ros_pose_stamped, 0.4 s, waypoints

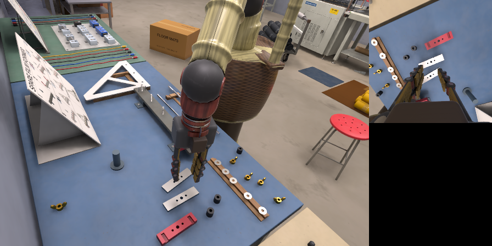R 495 531 114, 0 -1 -100, 99 -13 0, 42. Base. Camera 702 879 605, -36 -69 -63, -92 38 11
pose: {position: {x: 0.4952, y: 0.5312, z: 0.1140}, orientation: {x: 0.751, y: 0.660, z: -0.004, w: 0.003}}
gripper: {position: 0.0415}
base: {forward: 0.0000, left: 0.0000, turn_left: 0.000}

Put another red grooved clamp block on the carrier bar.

pose: {position: {x: 0.5237, y: 0.5820, z: 0.1029}, orientation: {x: 0.932, y: 0.362, z: 0.000, w: 0.002}}
base: {forward: 0.0000, left: 0.0001, turn_left: 0.000}
